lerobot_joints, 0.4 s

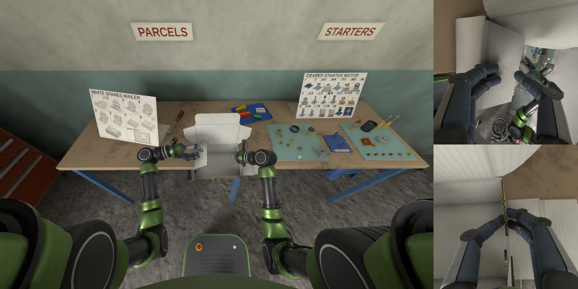R joints -3 -2 117 41 -81 81, 563 -127 892, 61 3 -79, 6 -100 1, 0, tips 0 -7 144, 12 7 146, -12 7 147. L joints 14 3 104 97 -87 103, 528 97 963, 25 -81 -54, 10 -53 84, 23, tips 0 23 145, 12 -20 145, -12 -15 144. Torso joints 592. Base. Head 0 53. Camera 107 0 1590, 61 0 -80, 0 -100 0
{"right_j1.pos": -2.6, "right_j2.pos": -2.1, "right_j3.pos": 117.4, "right_j4.pos": 40.8, "right_j5.pos": -81.1, "right_j6.pos": 81.3, "right_grip.pos": 0, "right_thumb_x.pos": 0.0, "right_thumb_y.pos": -6.8, "right_thumb_z.pos": 144.5, "right_index_x.pos": 11.5, "right_index_y.pos": 7.2, "right_index_z.pos": 145.7, "right_middle_x.pos": -11.5, "right_middle_y.pos": 7.4, "right_middle_z.pos": 146.9, "left_j1.pos": 13.7, "left_j2.pos": 3.0, "left_j3.pos": 103.8, "left_j4.pos": 96.8, "left_j5.pos": -87.0, "left_j6.pos": 103.4, "left_grip.pos": 19, "left_thumb_x.pos": 0.0, "left_thumb_y.pos": 23.1, "left_thumb_z.pos": 145.4, "left_index_x.pos": 11.5, "left_index_y.pos": -20.0, "left_index_z.pos": 145.3, "left_middle_x.pos": -11.5, "left_middle_y.pos": -14.6, "left_middle_z.pos": 143.9, "t1.pos": 591.7, "forward.pos": 0.0, "left.pos": 0.0, "turn_left.pos": 0.0, "pan.pos": 0.0, "tilt.pos": 52.6}

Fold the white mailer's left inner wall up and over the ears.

{"right_j1.pos": -2.6, "right_j2.pos": -2.2, "right_j3.pos": 116.8, "right_j4.pos": 41.0, "right_j5.pos": -81.2, "right_j6.pos": 81.2, "right_grip.pos": 0, "right_thumb_x.pos": 0.0, "right_thumb_y.pos": 11.6, "right_thumb_z.pos": 135.0, "right_index_x.pos": 11.5, "right_index_y.pos": -9.4, "right_index_z.pos": 138.1, "right_middle_x.pos": -11.5, "right_middle_y.pos": -11.6, "right_middle_z.pos": 135.9, "left_j1.pos": 11.4, "left_j2.pos": 3.2, "left_j3.pos": 106.0, "left_j4.pos": 88.7, "left_j5.pos": -86.3, "left_j6.pos": 105.8, "left_grip.pos": 29, "left_thumb_x.pos": 0.0, "left_thumb_y.pos": 23.7, "left_thumb_z.pos": 145.8, "left_index_x.pos": 11.5, "left_index_y.pos": -25.3, "left_index_z.pos": 147.0, "left_middle_x.pos": -11.5, "left_middle_y.pos": -34.2, "left_middle_z.pos": 148.8, "t1.pos": 591.0, "forward.pos": 0.0, "left.pos": -0.1, "turn_left.pos": 0.0, "pan.pos": 0.0, "tilt.pos": 52.7}
